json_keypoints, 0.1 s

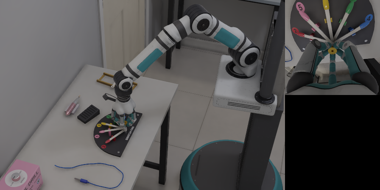R 549 357 871, 0 0 -100, -93 -38 0, 20, tips 0 -18 146, 16 -5 147, 11 15 146, -10 14 146, -17 -6 147. Base. Camera 118 1764 2300, 18 -74 -65, -97 -24 0
{"arm": {"points": [549.1, 357.4, 990.9, 567.3, 364.6, 870.8, 530.2, 349.6, 871.0], "thumb": [0.0, -18.3, 145.7], "index": [16.4, -5.2, 146.7], "middle": [10.6, 14.8, 146.0], "ring": [-10.0, 14.4, 146.3], "little": [-16.7, -5.8, 146.5]}, "base": [0.0, 0.0, 0.000]}

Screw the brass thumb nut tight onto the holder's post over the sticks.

{"arm": {"points": [548.1, 356.7, 979.9, 560.3, 362.1, 860.0, 536.7, 352.6, 859.8], "thumb": [0.0, -8.7, 140.8], "index": [0.1, 0.4, 137.1], "middle": [2.0, 2.3, 137.8], "ring": [-2.1, 1.5, 138.3], "little": [-1.7, 1.2, 137.5]}}
